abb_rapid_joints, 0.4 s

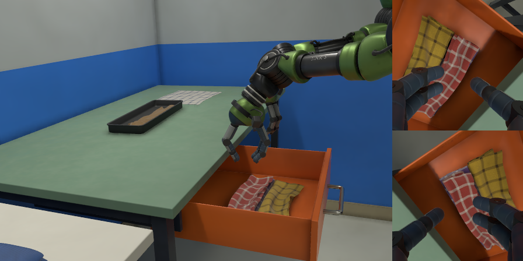R joints -26 -18 99 -38 -57 -115, 385 -135 855, 5 0 -100, -91 42 -4, 35, tips 0 -26 145, 12 27 146, -12 26 146. L joints -31 -18 99 -40 -61 -108, 372 119 855, 5 0 -100, 90 44 4, 33, tips 0 24 145, 12 -25 146, -12 -25 146. Torso joints 789. Base. Camera 130 1024 1204, 37 -89 -28, -93 -37 -5
T_ROB_R: MoveAbsJ [-26.4,-17.5,99.3,-37.6,-57.4,-114.6], vmax, fine, tool0;
T_ROB_R: g_MoveTo 35.2;
T_ROB_R: Set_thumb [0.0,-25.6,144.7];
T_ROB_R: Set_index [11.5,27.3,146.1];
T_ROB_R: Set_middle [-11.5,26.1,146.2];
T_ROB_L: MoveAbsJ [-31.4,-17.8,99.3,-39.8,-61.3,-108.4], vmax, fine, tool0;
T_ROB_L: g_MoveTo 32.6;
T_ROB_L: Set_thumb [0.0,24.5,144.5];
T_ROB_L: Set_index [11.5,-25.2,146.1];
T_ROB_L: Set_middle [-11.5,-25.4,145.9];
Set_torso [788.9];
Set_base [0.0,0.0,0.0];

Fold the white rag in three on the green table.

T_ROB_R: MoveAbsJ [-21.1,-8.7,100.6,-36.7,-71.8,-113.8], vmax, fine, tool0;
T_ROB_R: g_MoveTo 36.1;
T_ROB_R: Set_thumb [0.0,-27.5,145.4];
T_ROB_R: Set_index [11.5,26.0,146.8];
T_ROB_R: Set_middle [-11.5,25.8,146.9];
T_ROB_L: MoveAbsJ [-29.0,-7.5,99.5,-39.2,-79.4,-104.4], vmax, fine, tool0;
T_ROB_L: g_MoveTo 36.4;
T_ROB_L: Set_thumb [0.0,27.5,145.5];
T_ROB_L: Set_index [11.5,-26.2,147.1];
T_ROB_L: Set_middle [-11.5,-26.4,146.9];
